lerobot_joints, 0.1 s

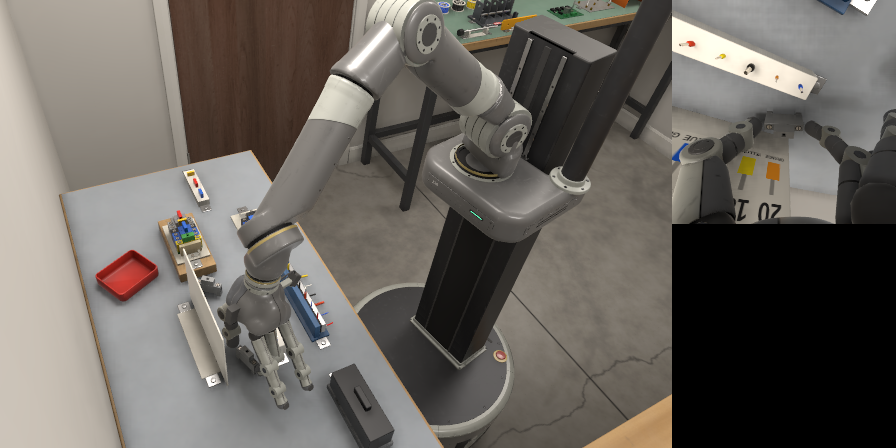R joints 11 43 19 93 -31 41 -91, 710 44 939, 20 3 -98, -15 99 0, 58, tips 0 -42 176, 30 125 157, 0 39 178, -30 125 157. Torso joints 809. Camera 983 539 1831, -49 -53 -70, -79 61 9
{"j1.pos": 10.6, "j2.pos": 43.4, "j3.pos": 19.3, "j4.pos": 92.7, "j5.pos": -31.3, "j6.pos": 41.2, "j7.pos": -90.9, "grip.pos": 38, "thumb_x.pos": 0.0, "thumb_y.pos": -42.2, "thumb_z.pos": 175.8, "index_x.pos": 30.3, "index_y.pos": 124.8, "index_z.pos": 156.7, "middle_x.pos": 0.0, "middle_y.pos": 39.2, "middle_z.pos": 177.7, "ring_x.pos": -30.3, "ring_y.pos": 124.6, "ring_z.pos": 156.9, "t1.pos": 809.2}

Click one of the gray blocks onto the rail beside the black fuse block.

{"j1.pos": 10.5, "j2.pos": 44.0, "j3.pos": 19.0, "j4.pos": 92.8, "j5.pos": -31.4, "j6.pos": 40.2, "j7.pos": -90.4, "grip.pos": 23, "thumb_x.pos": 0.0, "thumb_y.pos": -36.9, "thumb_z.pos": 175.3, "index_x.pos": 30.3, "index_y.pos": 123.2, "index_z.pos": 157.7, "middle_x.pos": 0.0, "middle_y.pos": 32.3, "middle_z.pos": 176.7, "ring_x.pos": -30.3, "ring_y.pos": 123.6, "ring_z.pos": 158.0, "t1.pos": 809.2}
